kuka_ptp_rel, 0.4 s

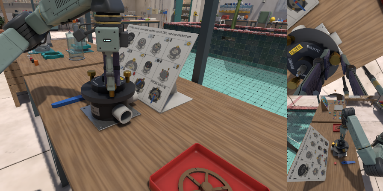R joints -51 109 60 111 61 109 144, 605 -63 146, 0 0 -100, -56 -83 0, 25. Torso joints 568. Camera 395 -466 331, 56 69 -45, 79 -62 3

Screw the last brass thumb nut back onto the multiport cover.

PTP_REL {A1 -3.84, A2 7.04, A3 3.90, A4 -0.27, A5 -4.33, A6 -6.52, A7 -42.91}
GRIP(36.5)
SET_torso({t1 -1.6})
